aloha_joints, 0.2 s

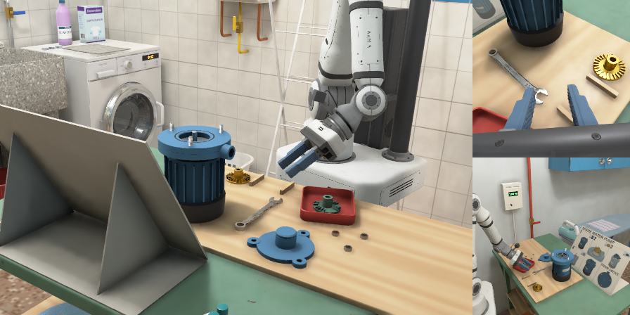R joints -49 10 145 -81 52 -32, 408 138 82, 69 -40 -61, -50 -87 0, 40. Torso joints 422. Base. Camera 1234 792 493, -67 -66 -35, -71 71 3
[-0.861, 0.183, 2.528, -1.417, 0.908, -0.552, 0.37, 0.422, 0.000, 0.000, 0.000]

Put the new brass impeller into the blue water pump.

[-0.729, 0.183, 2.518, -1.322, 0.952, -0.553, 0.37, 0.422, 0.000, 0.000, 0.000]
